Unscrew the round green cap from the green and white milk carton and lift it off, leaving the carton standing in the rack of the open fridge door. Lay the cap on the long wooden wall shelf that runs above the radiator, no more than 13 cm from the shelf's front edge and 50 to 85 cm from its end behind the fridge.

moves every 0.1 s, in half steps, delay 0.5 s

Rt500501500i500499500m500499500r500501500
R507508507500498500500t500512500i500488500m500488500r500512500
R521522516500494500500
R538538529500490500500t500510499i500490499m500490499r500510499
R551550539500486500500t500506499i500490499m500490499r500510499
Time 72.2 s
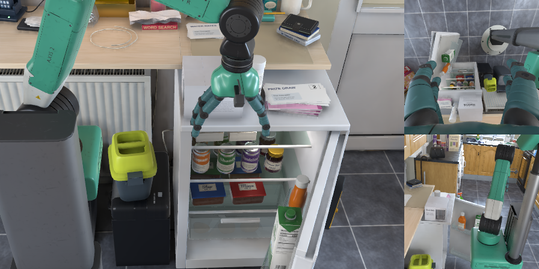C540 R518668455500600500400500493126t518426647i518574647m482574647r482426647e446592472

R558560547500482500500t500506500i500489500m500489500r500511500
R560568550500480500500t500506500i500488500m500488500r500512500
R565572551501480498500t500506500i500488500m500488500r500512500
R565574551501480498500t500507500i500488500m500488500r500512500
R565574551501480498500t500508500i500488500m500488500r500512500
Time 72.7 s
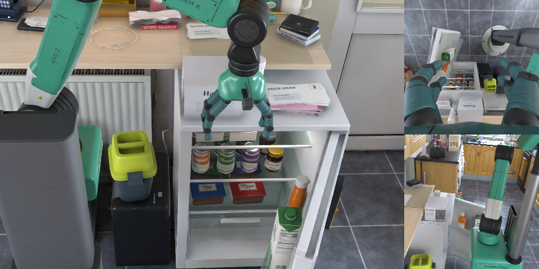C540 R523673459500600500401500489105t518439647i518560647m482560647r482440647e450593472

R563574550500480500500t500509500i500488500m500488500r500512500
R561576549500480500500t500509500i500488500m500488500r500512500
R561578546501480498500t500509500i500488500m500488500r500512500
R558580544501480498500t500512500i500495500m500495500r500505500
R556584543501480498500t500512500i500495500m500495500r500505500
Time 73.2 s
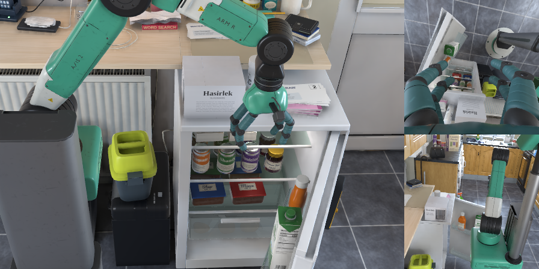C540 R539691471500600500404500472076t518450646i518542647m482542647r482458647e466601475

R551588539500480500500t500512500i500498500m500498500r500502500
R546592536501480498500t500502499i500492498m500492498r500508498
R539598527501480498500t500509497i500482494m500482494r500518494
R529602521501480498500t500505499i500494499m500494499r500506499
R523606517498482499500t500511498i500491497m500491497r500509497
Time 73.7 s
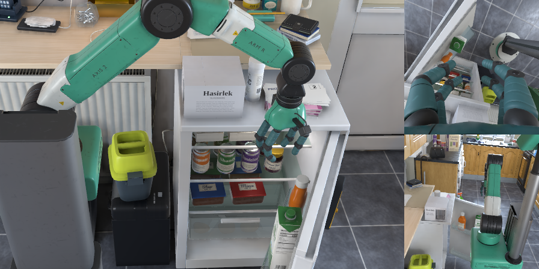C540 R554710483499600500410500455045t518466647i518527647m482527647r482473647e484615481

R519608512498482499500t500498502i500511503m500511503r500489503
R513606509501488498500
R507604504501494498500
R502588501
R500572500t500499500
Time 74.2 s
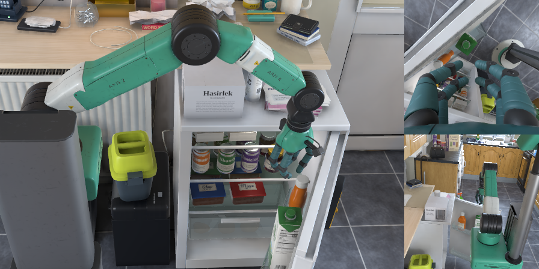C540 R564735491499600500420500440021t518478645i518515644m482515644r482485644e498633485

R500548500
R498530499
R500512500
hold
R500500500
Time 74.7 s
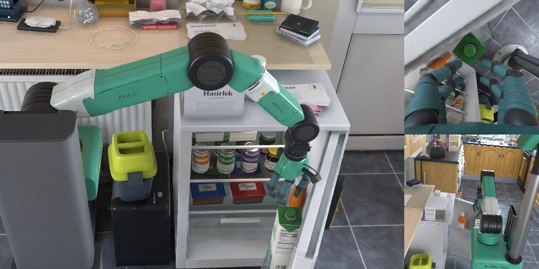C540 R567760492500600500424500435033t518476647i518525646m482525646r482475646e507650487

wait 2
R507512497500498500500
R512522496
R513532494500498500500
R509530496500498500500
R504524498500498500500
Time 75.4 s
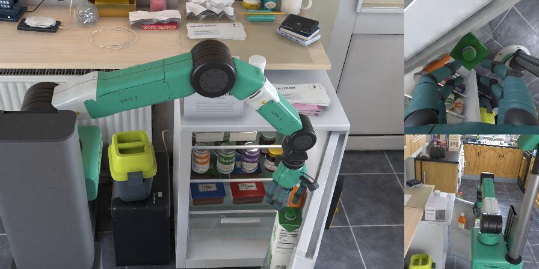C540 R567765492500600500424500435033t518475646i518525646m482525646r482475646e508654487

R501516498500498500500t500506500i500495500m500495500r500505500
Rt500512500i500489500m500489500r500511500
Rt500512500i500489500m500489500r500511500
Rt500500499i500498500m500498500r500502500
Rt500508496i500487495m500492496r500508496
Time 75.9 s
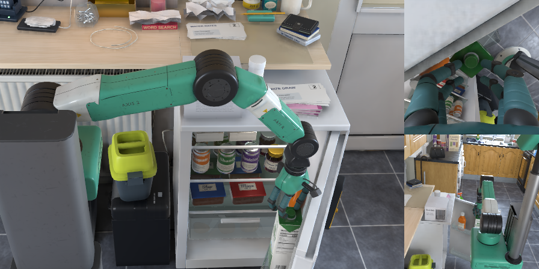C540 R569771491500600500425500433033t518475646i518525646m482525646r482475646e510660487

R500502500t500517491i500474487m500481489r500519489
Rt500524488i500468483m500473485r500527485
R500500500500494500500t500523489m500481490r500519490
R498498499500490500500t500525489i500467484m500483492r500518492
R498498499500484500500t500524489
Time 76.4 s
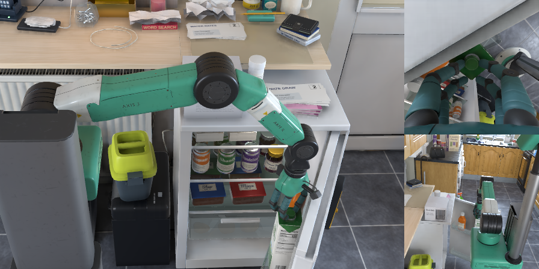C540 R569772491500600500426500433023t518481647i518520647m482516646r482484646e511662487

R498498496500480500500i500467483m500482491r500517491
R498498496500472500500
R496498495500466500500
R496498495500460500500
R497498493500454500500
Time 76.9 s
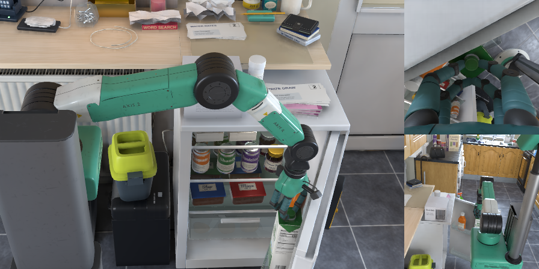C540 R569773491500600500429500430020t518483646i518519646m482505641r482495641e511662486

R498498492500442500500
R496498491500432500500
R498498489500424500500
R498498489501422498500
R500498488501426498500
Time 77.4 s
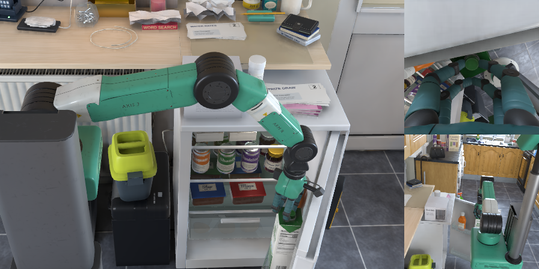C540 R568773490500600500451500413020t520483646i518519646m482505642r482495642e511661486

R501498491500436500500t500518493i500474489m500486493r500513493
R503498495500460500500t500506498i500491497m500495498r500505498
R501498498500484500500t500499500i500501500m500501500r500499500
Rt500497500i500503500m500503500r500497500
R500500500t500496500i500504500m500504500r500496500
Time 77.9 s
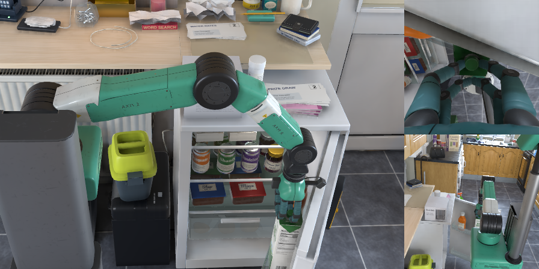C540 R567773487500600500509500400020t519483646i518519646m482505642r482495642e510661484

hold
Rt500499500i500502500
Ri500500499m500506502r500493502
Rt500499500i500499500m500509503r500490503
Rm500510503r500490503
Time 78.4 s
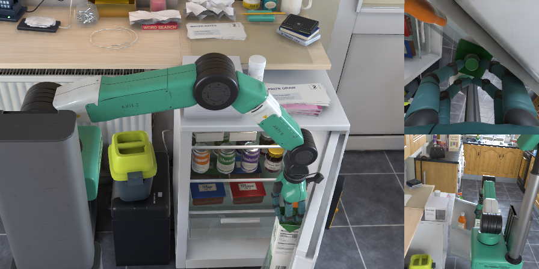C540 R568772486500600500532500405026t519480646i518522647m482508642r482492642e510660484

R500500500500504500500m500508502r500492502
R500500504500532500500
R498500511500566500500
R499500516500592500500
R501500517500604500500m500501501r500499501
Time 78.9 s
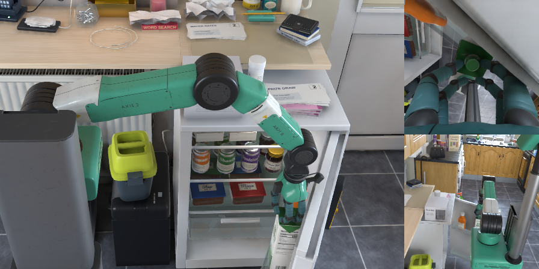C540 R568772486500600500532500405030t519477646i518523646m482516645r482483644e510661484

R505500515500606500500
R508500514500604500500
R509500513500594500500
R508500510500576500500
R504500505500548500500
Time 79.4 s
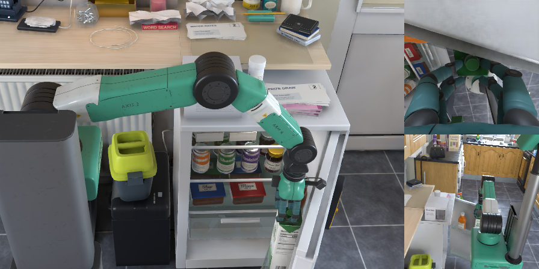C540 R568772488500600500485500401030t519477646i518523647m482522646r482478646e510660485

R502500501500524500500
hold
R500500500500502500500
hold
hold
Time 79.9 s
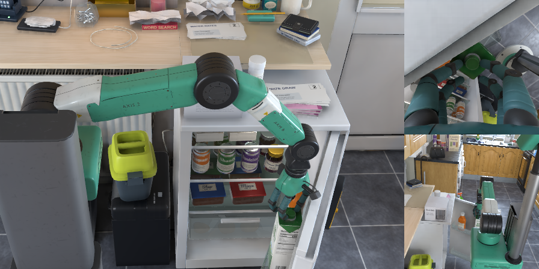C540 R569772492500600500420500440030t519477646i518523647m482523647r482477647e511662487

R501500498
R500500496t500506500i500494500m500494500r500506500
Rt500512500i500488500m500488500r500512500
Rt500506500i500494500m500494500r500506500
R501500498t500505497i500490496m500492496r500508496
Rt500514492i500477488m500482490r500518490
Rt500523488i500467482m500473484r500527484
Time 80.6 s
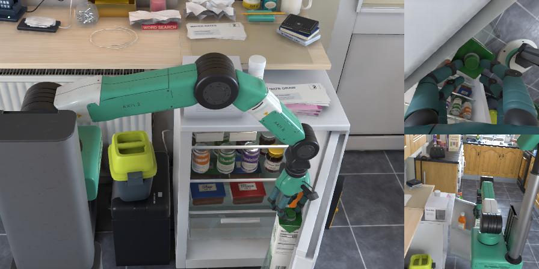C540 R569772492500600500416500445030t519477646i518523647m482523647r482477647e511662487

R500500500500496500500i500469483m500479488r500521488
R497498498500470500500t500524489i500468484m500481490r500519490
R493498493500438500500
R490498489500412500500
R491498487500398500500
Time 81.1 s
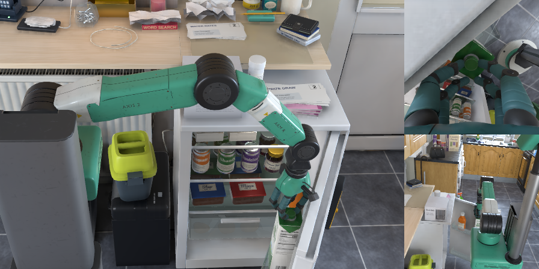C540 R570773491500600500416500445021t519481646i518518646m482508643r482491643e511662486

R495498485500392500500
R496498483500392500500
R498498485501400498500
R500498488501414498500t499518493i500474489m500485493r500514493
R503498492500448500500t500506498i500491497m500495498r500505498
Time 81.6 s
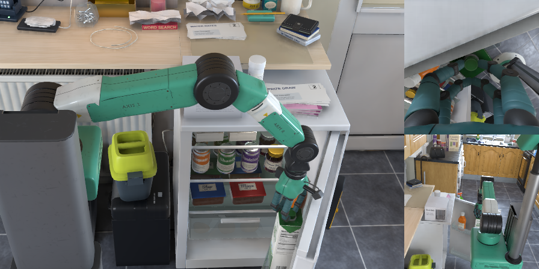C540 R568773490500600500441500419020t519482646i518518646m482505642r482495641e511662486

Rt500499500i500501500m500501500r500499500
Rt500497500i500503500m500503500r500497500
Rt500496500i500504500m500504500r500496500
hold
Rt500499500m500507501r500493501
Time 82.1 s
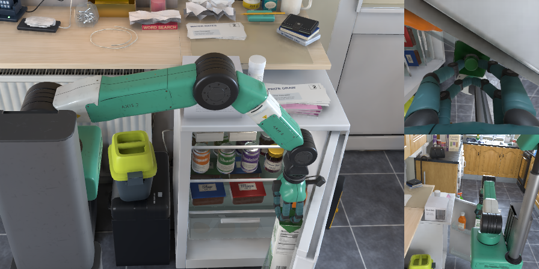C540 R568772486500600500524500403020t519482646i518518646m482505642r482495642e510660483

Rm500510503r500491503
R499500502500504500500m500510503r500490503
R498500506500530500500m500508503r500492503
R498500511500562500500m500505501
R499500513500588500500m500503501r500497501
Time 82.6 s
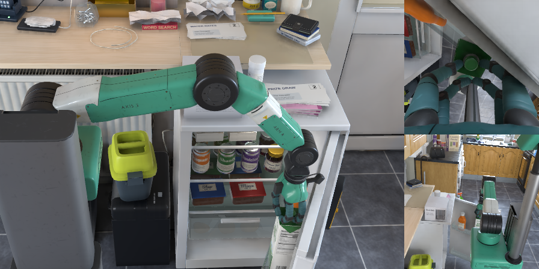C540 R568772486500600500532500405029t519477646i518522646m482509642r482490642e510661483

R502500515500602500500i500501500
R505500515500608500500
R508500514500608500500m500501500r500499500
R509500513500600500500
R508500510500584500500t499505500i500494500m500494500r500505500
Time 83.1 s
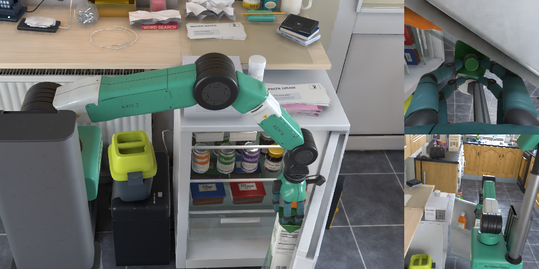C540 R568772487500600500513500401030t519477646i518523647m482521646r482479646e510660484

R506500506500550500500t499511500i500488500m500488500r500511500
R502500501500520500500t500511500i500488500r500511500
Rt500504498i500492497m500494497r500506497
R498502499t500512493i500479489m500486491r500515491
Rt500521488i500468481m500477485r500524485
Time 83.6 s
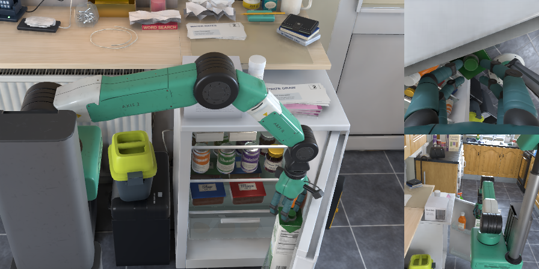C540 R569772490500600500430500428031t519477646i518524647m482523646r482477646e511662486

R500500500500496500500t500523489i500470484r500520489
R498498496500470500500t500525489i500469484m500481491r500518491
R493498493500438500500
R492498490500412500500
R491498487500398500500
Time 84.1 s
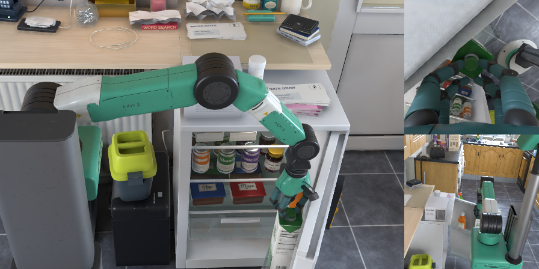C540 R570772491500600500416500445021t518480647i518518647m482509643r482491643e511662486

R494498484498392499500
R496498483500392500500
R500498486500400500500
R503498488500416500500t500518493i500475489m500486493r500515493
R501498491500448500500t500506498i500491497m500495498r500505498
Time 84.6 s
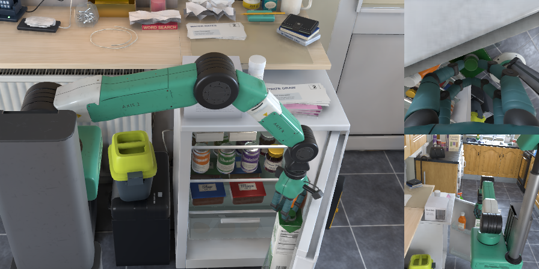C540 R568772490500600500441500419020t518482646i518517646m482505642r482494642e511661486

R499498497500478500500t500499500i500501500m500501500r500499500
Rt500497500i500503500m500503500r500497500
R500500500t500496500i500504500m500504500r500496500
hold
Rt500499500i500501500m500505501r500494501
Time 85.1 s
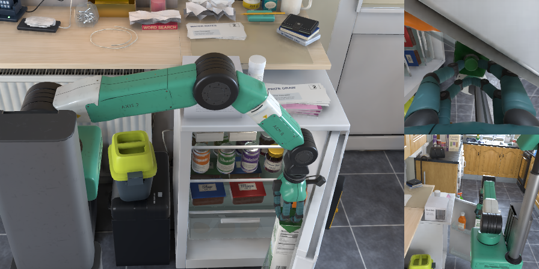C540 R568772486500600500523500403020t518482646i518518646m482505642r482494642e510660483

Ri500501500m500510503r500491503
R499500502500506500500m500511503r500490503
R498498506500532500500m500509503r500492503
R498496511500562500500m500506501r500495501
R500496514500588500500m500503501r500497501
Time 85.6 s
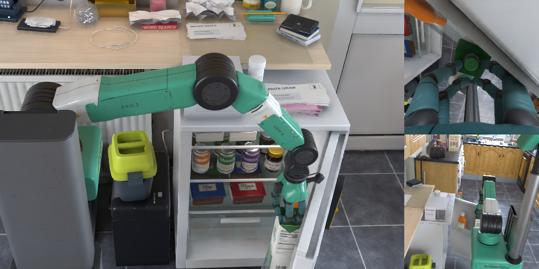C540 R568772486500600500533500406029t518477646i518522646m482509642r482490642e510660483

R502498515500602500500
R505500515500608500500m500501500
R506500516500608500500m500501500r500499500
R509500513500600500500
R508500510500584500500t500505500i500494500m500495500r500506500
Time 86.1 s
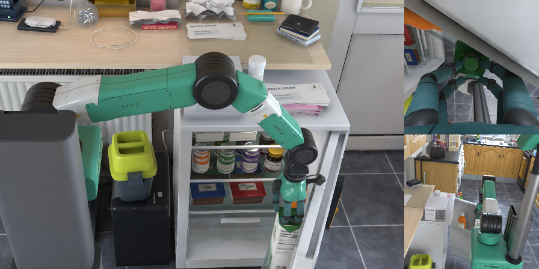C540 R568772487500600500513500401030t518477646i518523647m482521646r482479646e510660484

R507500504500550500500t500511500i500488500m500489500r500512500
R503500502500520500500t500511500m500489500
Rt500504497i500492496m500494497r500506497
Rt500512493i500478489m500485492r500514492
R498502499500500500500t500521488i500468481m500476485r500523485
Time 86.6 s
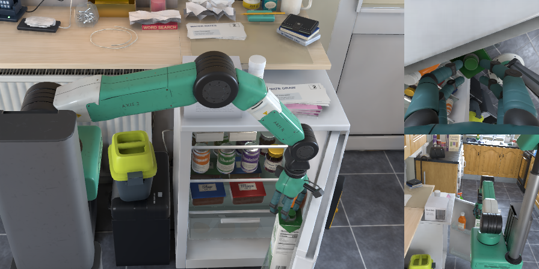C540 R569771490500600500431500428030t518477646i518523647m482523646r482477646e510661486

R498500499500496500500i500469483m500480488r500520488
R498498496500470500500t500525489i500467483m500482490r500519490
R493498493500438500500i500468484m500482491r500518491
R490498489500412500500
R491498487500398500500
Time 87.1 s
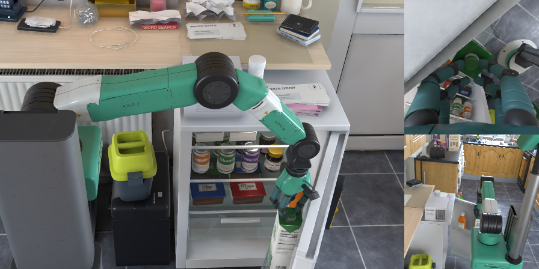C540 R570771491500600500416500445022t518481646i518518646m482510643r482491643e511662486

R495498485500390500500
R496498483500390500500
R498498485500400500500
R501498487500416500500
R503498492500450500500
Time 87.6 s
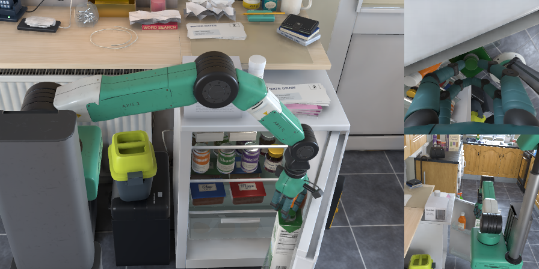C540 R568771490500600500441500419020t518482646i518518646m482505641r482495641e510661486

R500496496500480500500
R500494500500496500500
R500492500
hold
R500498500
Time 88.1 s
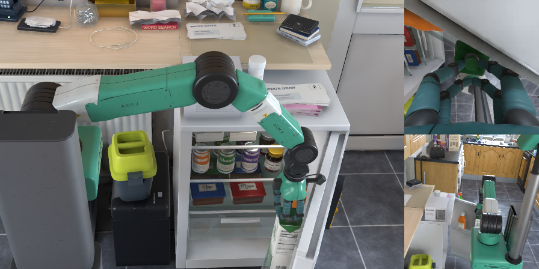C540 R568771486500600500524500403020t518482646i518518646m482505642r482495642e510659483

hold
hold
R497478501
R494456501
R492428505
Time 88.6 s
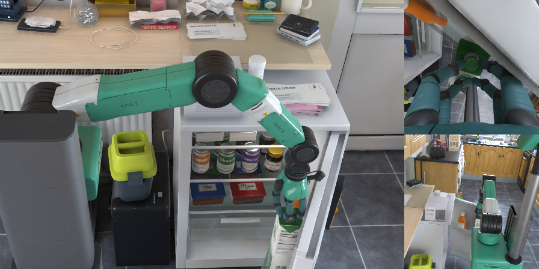C540 R568770486500600500533500406020t518482646i518518646m482505642r482495642e510659483

R490414505
R487398506500498500500
R483390508500494500500
R477388514500488500500
R470392521500484500500
R462398530499482502500t500523490i499466483
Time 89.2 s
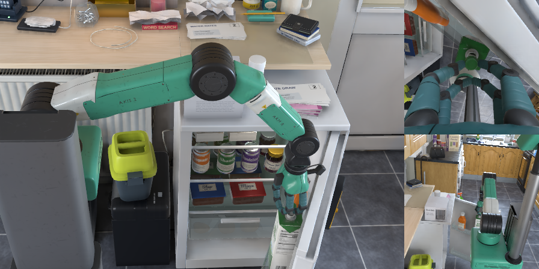C540 R567762486500600500533500405020t518482646i518518646m482505642r482495642e508652483

R455404540501480503500
R447414549502480501500
R440424557500482500500
R434436562500482500500
R430444569499482502500
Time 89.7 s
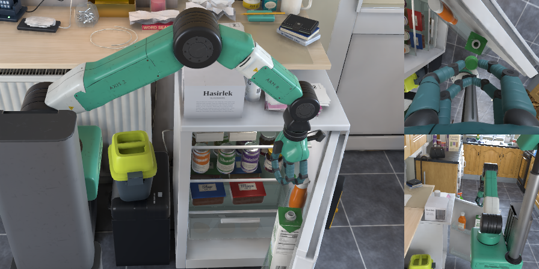C540 R562735489501600500539500408020t518482646i518518646m482505642r482495642e498632485

R428454573501482503500
R426460576502482501500
R426468576500482500500
R424470578500482500500
R424474578499482502500
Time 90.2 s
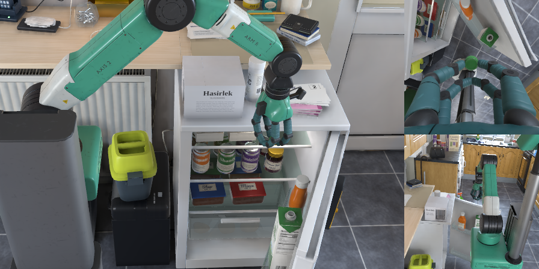C540 R548714502501600500554499416020t518482646i518518646m482505642r482495642e483615490

R423476579501482503500
R422480578502482501500
R423482579502482501500
R421486580500480500500
R422490581499480502500
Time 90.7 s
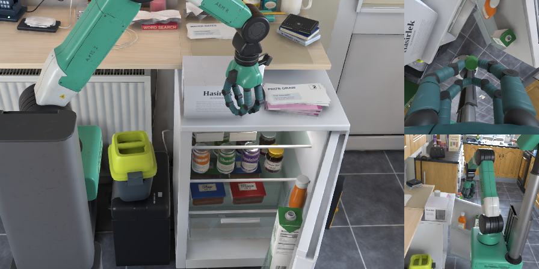C540 R530704520501600500567499425020t518482646i518518646m482505642r482495642e468604498

R422492581502482501500
R422496581502482501500
R421500580502482501500
R422502581500482500500
R422502581502482501500
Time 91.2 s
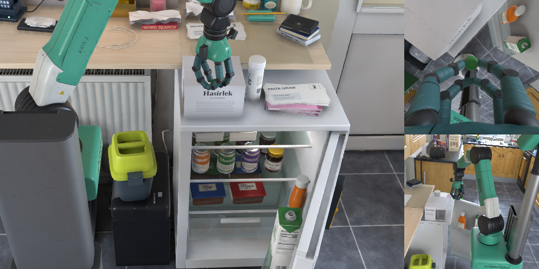C540 R510700540500600500578499437020t518482646i518518646m482505642r482495642e455599505

R422502581502482501500
R421504583501482503500
R421504583499482502500i499467483
R421504583500482500500i499467483
R422508581502482501500i499467483
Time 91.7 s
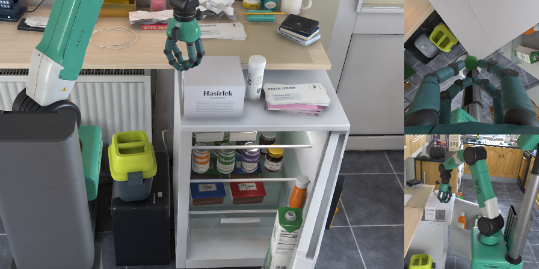C540 R490699561501600500587499451020t518482646i518518646m482505642r482495642e446598513

R422516581502484501500i499467483
R424528578502490501500i499467483
R432538570i499467483
R442544558500498500500i499467483
R460542541i499467483
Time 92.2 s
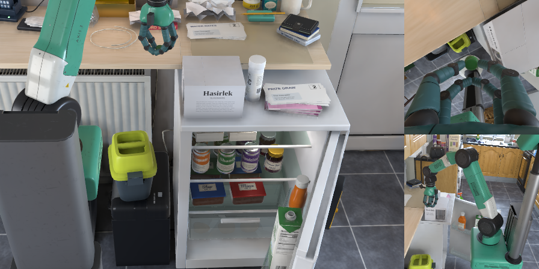C540 R471699582500600499594499465020t518482646i518518646m482505642r482495642e439601523

R473536528i499467483
R485526516502500501500i499467483
R493516507i498467483
R498506503i498467483
Ri498467483
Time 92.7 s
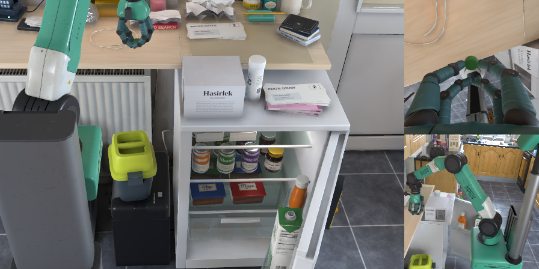C540 R453707600500600499596500473020t518482646i518518646m482505642r482495642e433608537

Ri498467483
Ri498467483
Ri498467483
R500510500i498467483
R500526500i498467483
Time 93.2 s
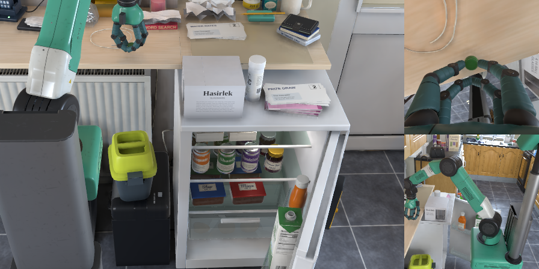C540 R449713604500600500596500473020t518482646i518518646m482505642r482495642e432611541

R500536500i498467483
R500534500i498467483
R500526500i498467483
R500518500i498467483
R500510500i498467483
Ri498467483
R500504500i498467483
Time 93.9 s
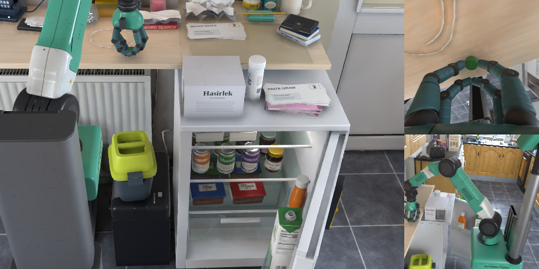C540 R449718604500600500596500473020t518482646i518518646m482505642r482495642e433613543

Ri498467483
Rt501524489i498467483
Rt501518493i498474489m500486493r500514493
Rt500506498i499491497m500495498r500505498
Rt499499500i500501500m500501500r500499500
Rt499497500i500503500m500503500r500497500
Rt500495500i500505500m500504500r500496500
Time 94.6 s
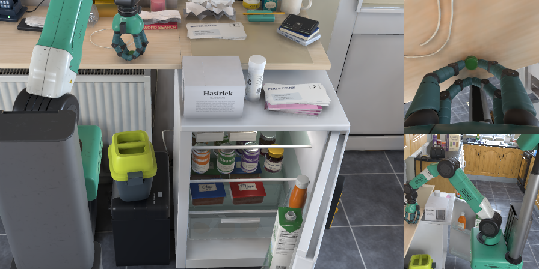C540 R449721604500600500596500473020t518482646i518518646m482505642r482495642e433614544

Rt500493500i500507500m500513502r500487502
Rt500492501i500508501m500514504r500486504
Rt500492501i500508501m500512503r500487503
R500500500t501488501i500512501m500512502r500487502
R500488500t501486500i500515501m500512501r500488501
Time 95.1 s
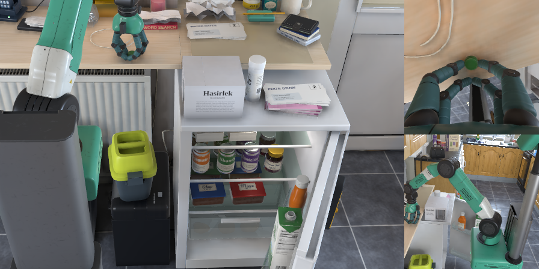C540 R449721604500600500596500473024t518480646i518520646m482507642r482493642e433614544

R501474498t500488500i500514501
R500452496t500501500i500504500
R501436487t500506500i500496500
R503426466i500494500
R504422446t500503500
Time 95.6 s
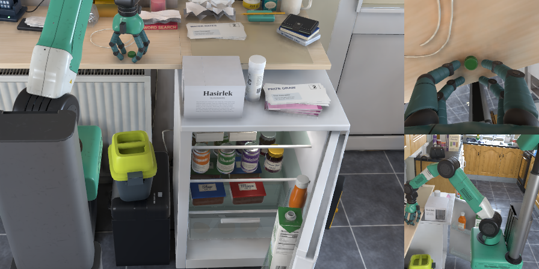C540 R449721604500600500596500473042t518470646i518528646m482523646r482476646e433614544

R505424429
R506430428
R503446443
R503464462
R502482482
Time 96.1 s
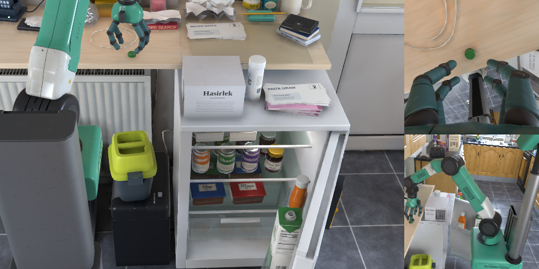C540 R449708601500600500596500473054t519466646i518535647m482532646r482468646e432608538

R502494494
hold
hold
hold
hold
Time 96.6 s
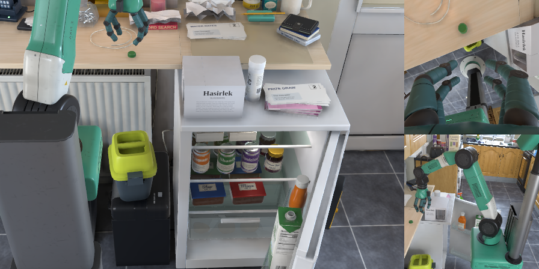C540 R450693586500600501596500473051t519467646i518534647m482532646r482468646e429598521

hold
hold
hold
hold
hold
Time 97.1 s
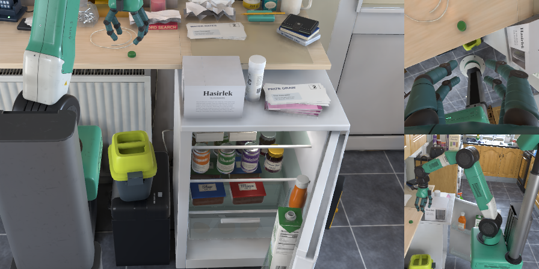C540 R450692585500600500596500473051t519467646i518534647m482532646r482468646e429597520

hold
hold
hold
hold
hold
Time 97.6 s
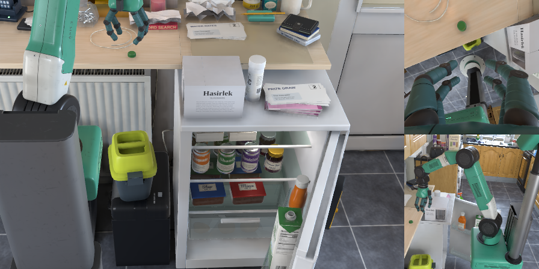C540 R450692585500600500596500473051t519467646i518534647m482532646r482468646e429597520

done
